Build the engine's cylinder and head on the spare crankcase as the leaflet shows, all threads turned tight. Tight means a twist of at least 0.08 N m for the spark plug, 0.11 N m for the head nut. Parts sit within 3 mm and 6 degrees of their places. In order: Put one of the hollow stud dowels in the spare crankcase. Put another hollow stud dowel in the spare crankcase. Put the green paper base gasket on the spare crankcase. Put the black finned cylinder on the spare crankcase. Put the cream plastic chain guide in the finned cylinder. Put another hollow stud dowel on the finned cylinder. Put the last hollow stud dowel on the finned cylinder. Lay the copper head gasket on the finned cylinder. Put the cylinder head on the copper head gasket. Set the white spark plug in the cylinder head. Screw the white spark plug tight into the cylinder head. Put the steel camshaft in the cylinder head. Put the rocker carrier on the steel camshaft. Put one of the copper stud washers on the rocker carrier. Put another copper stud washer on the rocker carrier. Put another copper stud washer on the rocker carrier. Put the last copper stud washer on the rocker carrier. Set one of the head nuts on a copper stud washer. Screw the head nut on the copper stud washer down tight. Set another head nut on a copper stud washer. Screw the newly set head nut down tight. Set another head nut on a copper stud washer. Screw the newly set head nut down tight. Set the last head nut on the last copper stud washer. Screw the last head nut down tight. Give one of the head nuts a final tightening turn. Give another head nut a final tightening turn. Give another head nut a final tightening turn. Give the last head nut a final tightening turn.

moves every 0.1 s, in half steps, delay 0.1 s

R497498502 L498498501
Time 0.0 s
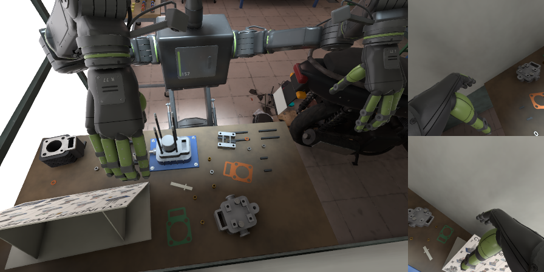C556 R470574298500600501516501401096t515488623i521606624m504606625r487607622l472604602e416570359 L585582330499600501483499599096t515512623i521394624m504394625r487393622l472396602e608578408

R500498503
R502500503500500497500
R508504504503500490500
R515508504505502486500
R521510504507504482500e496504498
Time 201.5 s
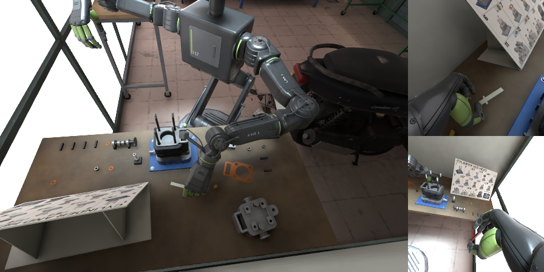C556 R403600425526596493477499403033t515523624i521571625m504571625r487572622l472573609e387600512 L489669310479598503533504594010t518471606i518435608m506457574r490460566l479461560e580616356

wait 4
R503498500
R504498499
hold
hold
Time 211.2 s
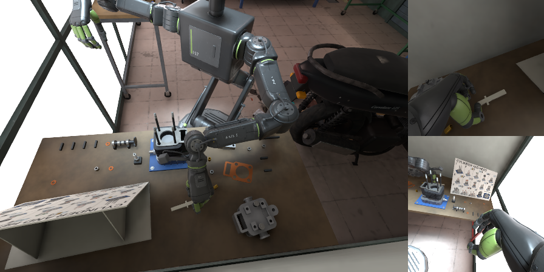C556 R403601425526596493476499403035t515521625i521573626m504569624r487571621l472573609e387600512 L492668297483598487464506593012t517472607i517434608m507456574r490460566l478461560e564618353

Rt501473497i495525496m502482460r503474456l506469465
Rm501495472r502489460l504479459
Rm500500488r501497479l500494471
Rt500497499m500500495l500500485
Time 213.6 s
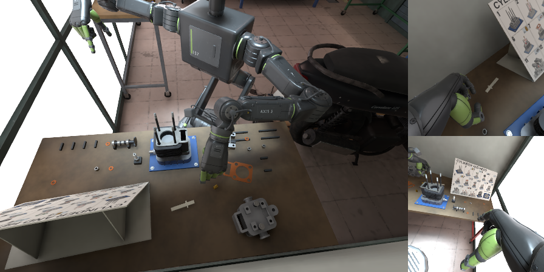C556 R403601424526596493476499403071t515488623i515605624m506543575r490540566l479539560e387600512 L501644317479598499512503599012t517472607i517434608m507456574r490460566l478461560e588609360

L522436549503536500500
L522438549503534500500
L522438549503534500500
L522436549504534502500
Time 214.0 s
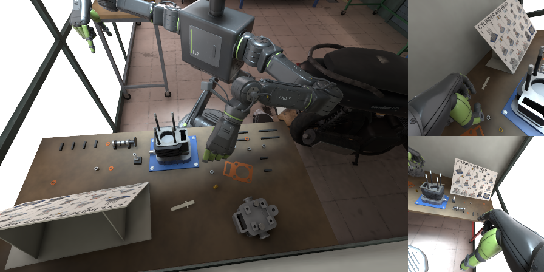C556 R403601424526596493476499403071t515488623i515605624m506543575r490540566l479539560e387600512 L505631327479598506537502593012t517472607i517434608m507456574r490460566l478461560e596606364

L522438549504534502500
L522438549503536500500e515484514
L520438547503536500500e511480512
L519440546503532500500e508488507
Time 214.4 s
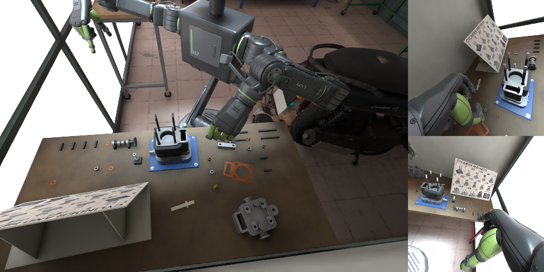C556 R403601424526596493476499403071t515488623i515605624m506543575r490540566l479539560e387600511 L510617338481597513560501580012t517472607i517434608m507456574r490460566l478461560e601603368

L518444544503530500500e501492502
L515454536503526500500e497490500
L513464528502522499500
L508474521500514500500
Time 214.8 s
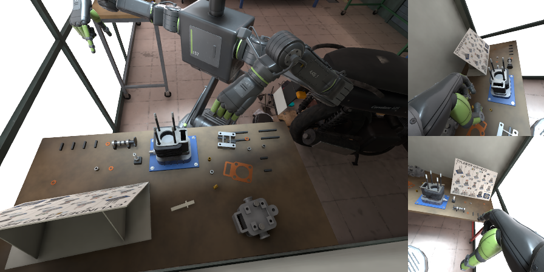C556 R403600425526596493476499403071t515488623i515605624m506543575r490540566l479539560e387600511 L514606347484597518576500565012t517472607i517434608m507456574r490460566l478461560e602601368

L505482514500508500500
hold
L501496502503502500500
hold
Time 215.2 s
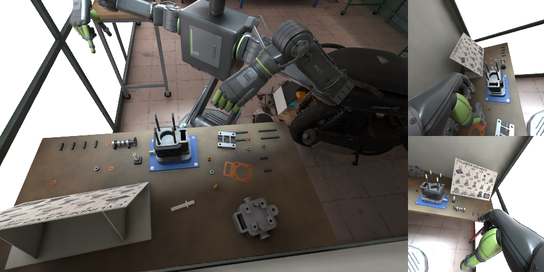C556 R403601425526596493476499403071t515488623i515605624m506543575r490540566l479539560e387600511 L516602350486597520581500559012t517472607i517434608m507456574r490460566l478461560e601600368

L500500500500500500500
hold
L501498502
L501498502
hold
B500500501
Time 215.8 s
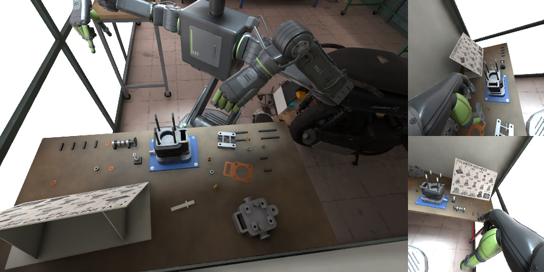C556 R403600425526596493476499403071t515488623i515605624m506543575r490540566l479539560e387600511 L516602350486597520581500558012t517472607i517434608m507456574r490460566l478461560e601600368

B500499507
B501497518
B502496531
B503494543
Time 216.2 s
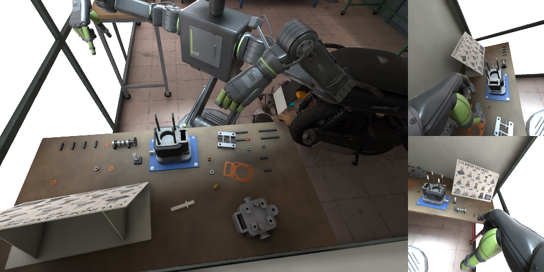C556 R404600421526596494480499402071t515488623i515605624m506543575r490540566l479539560e386600509 L519602350485597520579500561012t517472607i517434608m507456574r490460566l478461560e603600371

B503493553
B504492562
B504491568
B504490573
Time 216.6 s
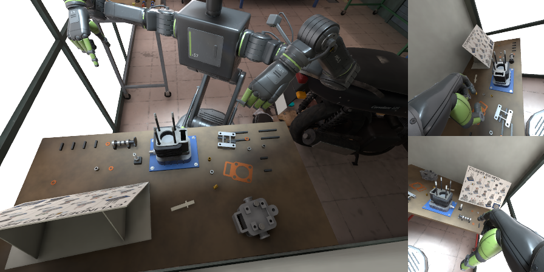C556 R410600403526596498497499400071t515488623i515605624m506543575r490540566l479539560e378600489 L536602353482597517568500574012t517472607i517434608m507456574r490460566l478461560e615600386

B505489576
B505490576
B505490575
B504490572
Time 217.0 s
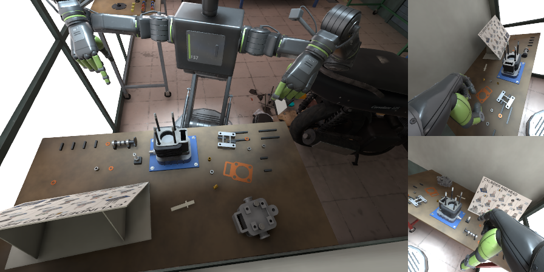C556 R423601382526596505520499402071t515488623i515605624m506543575r490540566l479539560e373600458 L557602362479597512549500587012t517472607i517434608m507456574r490460566l478461560e626600411

B504491567
B504492559
B503493550
B502495540
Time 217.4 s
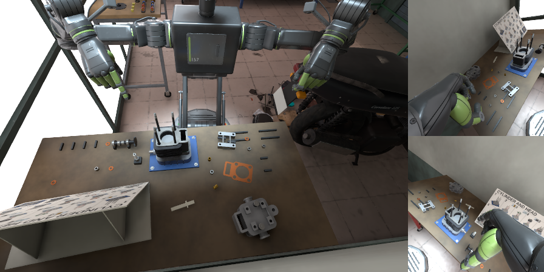C556 R438600366525596510538499408071t515488623i515605624m506543575r490540566l479539560e374600430 L573602372476597508531500595012t517472607i517434608m507456574r490460566l478461560e632600435

B502496529
B501498517
hold
hold
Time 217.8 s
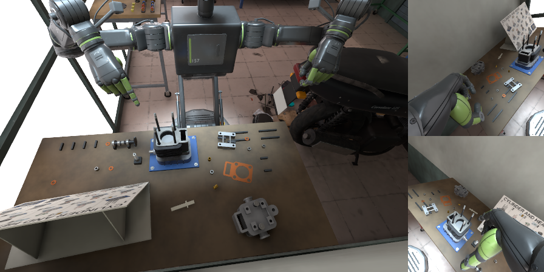C556 R445601361524596512545499411071t515488623i515605624m506543575r490540566l479539560e377600417 L579602377476597506524500597012t517472607i517434608m507456574r490460566l478461560e632600447

hold
hold
hold
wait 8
R508504484t500515501i500488501
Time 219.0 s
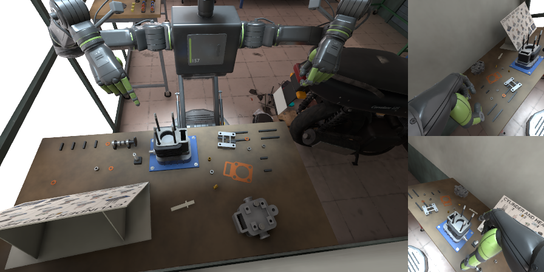C556 R445601361524596511545499411071t515488623i515605624m506543575r490540566l479539560e377600417 L579602377476597506524500597012t517472607i517434608m507456574r490460566l478461560e633600447

R518510461498502501500t500516500
R531516437498502504500t500515498i500488500
R539522421496502505500t500510492i500488489
R543526410496504505500t500512484i500487483
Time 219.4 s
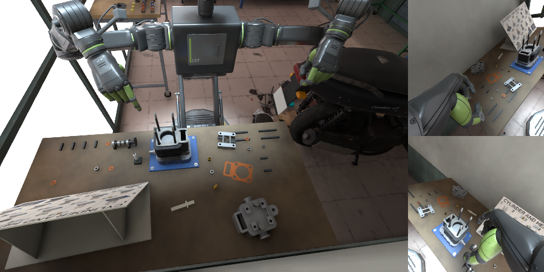C556 R448602353523597510544499410049t515504623i515592625m506543575r490540566l479539560e380599412 L579602378476597506524500597012t517472607i517434608m507456574r490460566l478461560e633600447

R545526406495504504500i501489484
R545526404494504505500t501511490i502491492e554492442
R544528405494504505500t501511496i501490498e558492444
R543526408494504505500t501510499i501489500e564494445
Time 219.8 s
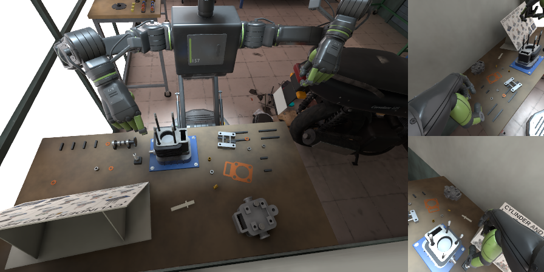C556 R457609332519598508542499409028t516516608i516576608m506543575r490540566l479539560e391598398 L579602377476597506524500597012t517472607i517434608m507456574r490460566l478461560e633600447

R545526406495504504500t501508500i500495500e569496449
R545526406495504504500t500503500i500499500
R543530408494504505500t500501498i501494497m500500498r500500498l500500499
R541544414494504505500t500498500i500497500m500501500r499500500l500500499
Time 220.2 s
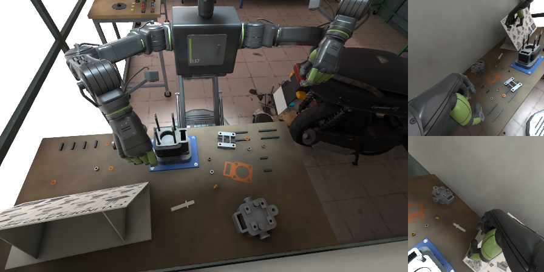C556 R467615311516599505540498408013t517527607i517568608m506543575r490540566l479539560e406597386 L579602377476597506524500597012t517472607i517434608m507456574r490460566l478461560e632600447

R537558422494504505500t500501500l500501500
R527576440494504505500t501508497i501493497m500500499r500501499l500500499
R517592460495504504500t500502500i500501500m500500501r500501500l500500501
R507604480495504504500i500502501e507544492
